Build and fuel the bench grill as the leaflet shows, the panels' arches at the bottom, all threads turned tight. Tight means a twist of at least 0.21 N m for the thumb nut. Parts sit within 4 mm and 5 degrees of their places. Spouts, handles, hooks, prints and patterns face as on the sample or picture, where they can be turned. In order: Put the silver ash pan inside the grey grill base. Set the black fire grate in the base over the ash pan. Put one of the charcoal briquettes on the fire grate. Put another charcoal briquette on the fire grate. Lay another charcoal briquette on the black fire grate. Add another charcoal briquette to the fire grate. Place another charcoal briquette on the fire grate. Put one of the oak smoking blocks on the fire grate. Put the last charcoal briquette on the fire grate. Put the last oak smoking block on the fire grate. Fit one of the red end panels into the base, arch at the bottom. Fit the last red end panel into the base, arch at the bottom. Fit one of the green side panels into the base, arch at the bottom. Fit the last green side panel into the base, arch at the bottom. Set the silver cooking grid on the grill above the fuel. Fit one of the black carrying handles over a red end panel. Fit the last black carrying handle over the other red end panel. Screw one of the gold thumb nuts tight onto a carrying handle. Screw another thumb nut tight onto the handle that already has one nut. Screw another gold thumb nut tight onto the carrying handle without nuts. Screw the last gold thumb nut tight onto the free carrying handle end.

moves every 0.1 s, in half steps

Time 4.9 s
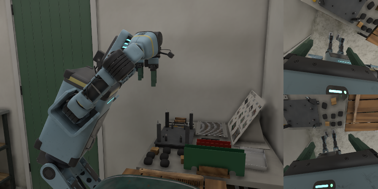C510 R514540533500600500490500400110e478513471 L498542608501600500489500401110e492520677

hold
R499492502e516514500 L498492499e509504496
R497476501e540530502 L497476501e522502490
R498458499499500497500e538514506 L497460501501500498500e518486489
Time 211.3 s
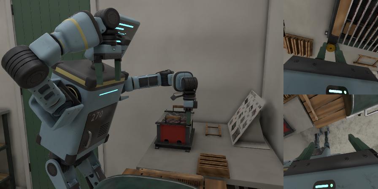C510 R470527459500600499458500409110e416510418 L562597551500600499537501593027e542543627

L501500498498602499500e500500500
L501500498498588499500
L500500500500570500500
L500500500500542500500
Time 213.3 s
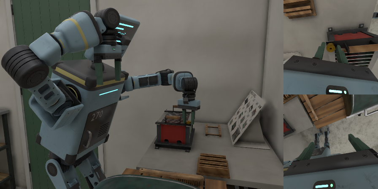C510 R470527459500600499458500409110e416510418 L562597551501600500414501551036e542542626

L502498501500388500500
L500498500500388500500e499496502
L500500500500386500500
L500500500500388500500e499488497
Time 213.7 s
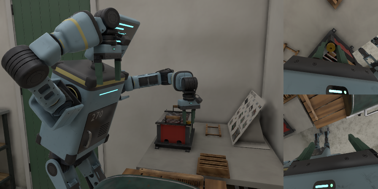C510 R470527459501600499458500409110e416510418 L562597551501600500402501481036e542541626

L500502500500388500500
L500500500500388500500
L499500502500388500500
L499500502500388500500e498492503
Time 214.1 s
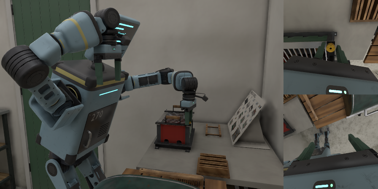C510 R470527459500600499458500409110e416510418 L562597551501600500447500415036e542540626

L500500500500388500500
L500498500500388500500
L500500500500388500500e498492503
L500500500500388500500
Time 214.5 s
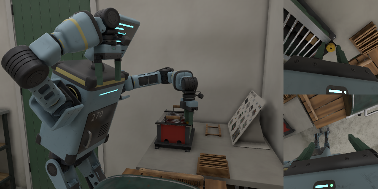C510 R470527459500600499458500409110e416510418 L562597551500600500537500407036e541538626

L500500500500386500500
L500500500498388499500e498490499
L500500500498394499500
L498498499500418500500
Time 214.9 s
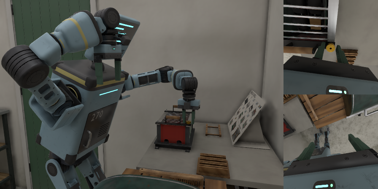C510 R470527459501600499458500409110e416510418 L562596551501600500593499463036e541536626

L498502499500448500464
L501500498500476500500
L500500500500502500500
L500500500500546500500
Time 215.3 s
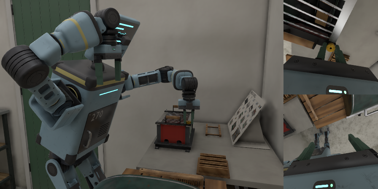C510 R470527459500600499458500409110e416510418 L562597551501600500599499486027e541537626

L500500500500584500500e500500500
L500500500500600500500
L500500500500606500500
L500500500500604500500
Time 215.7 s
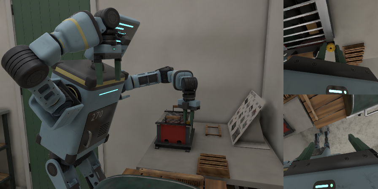C510 R470527459501600499458500409110e416510418 L562597551501600500574499433027e541538626

L502500501500606500500e501502498
L502500501500606500500
L502500501500606500500
L502500501500604500500
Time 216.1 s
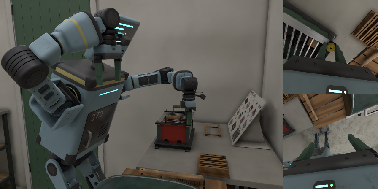C510 R470527459501600499458500409110e416510418 L562597551500600500495500400027e541539626

L502500501500604500500e500500500
L502500501500604500500
L502500501500604500500
L502500501500604500500
